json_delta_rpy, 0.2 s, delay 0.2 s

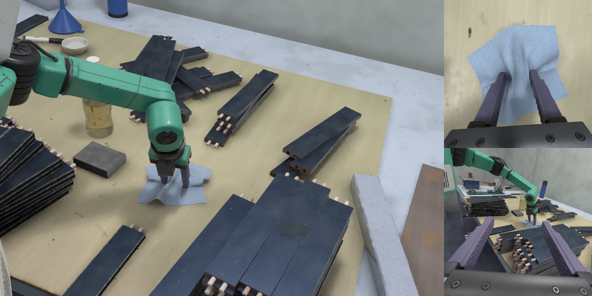R 410 -103 292, -16 98 -7, 99 17 4, 80. L 464 459 15, 21 29 -93, 81 -59 0, 40. Camera 183 -310 755, 36 70 -61, 91 -40 8

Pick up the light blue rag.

{"left": {"position": {"x": -0.9, "y": -0.3, "z": 0.0}, "grip": 0.25}}
